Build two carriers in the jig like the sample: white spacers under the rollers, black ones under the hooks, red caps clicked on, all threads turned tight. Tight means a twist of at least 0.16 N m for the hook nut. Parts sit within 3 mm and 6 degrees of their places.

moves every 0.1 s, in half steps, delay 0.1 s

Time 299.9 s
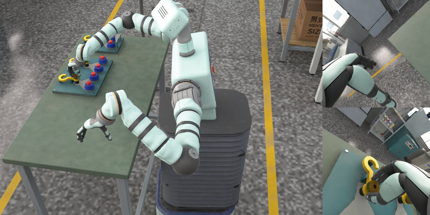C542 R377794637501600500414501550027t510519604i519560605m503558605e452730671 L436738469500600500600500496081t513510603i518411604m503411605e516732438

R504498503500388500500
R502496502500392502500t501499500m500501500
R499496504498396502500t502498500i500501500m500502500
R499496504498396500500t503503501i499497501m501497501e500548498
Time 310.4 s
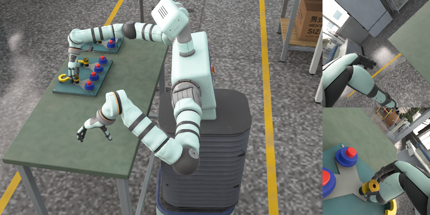C542 R378794637499600500472499404026t513519604i518560605m504556606e454745672 L437738469500600500600500496081t513510603i518411604m503411605e516732438

Rt501517496i500489498m500497498
Rm500495498
Rt501516496i499490498
Ri499490497
R502496500500510500500
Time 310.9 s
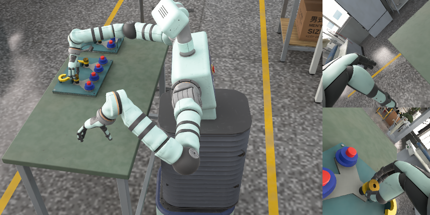C542 R378794637499600500471500404022t513522604i518557605m504556605e454745672 L437738469500600500600500496081t513510603i518411604m503411605e516732438

R502498500500534500500
R502500502500554500500
R502502502500556500500t501517495m500495498
R502502500500552500500t501519494i499488496m500494498
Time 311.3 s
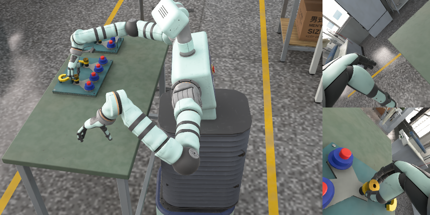C542 R378794637500600500450500413022t513522604i518557605m504556605e457744677 L437738469500600500600500496081t513510603i518411604m503411605e516732438

R502500500500552500500t502521493i499487496m500493498e511472520
R500500502498544500500t502523493i499487496
R500500502498522500500
hold
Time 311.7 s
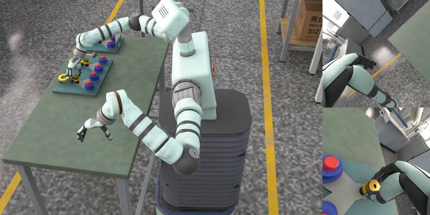C542 R378794637500600500422500438022t513522604i518556605m503556605e461739682 L437738469500600500600500496081t513510603i518411604m503411605e515732438

R502500502500500500500
hold
hold
R502500502500512500500
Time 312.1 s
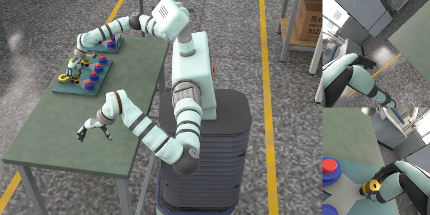C542 R378794637500600500420500440021t513522604i517556605m503556605e461739683 L437738469500600500600500496081t513510603i518411604m503411605e515732438

R500500502500526500500
R500500502500534500500
R500500502502538500500
R500500502502540500500
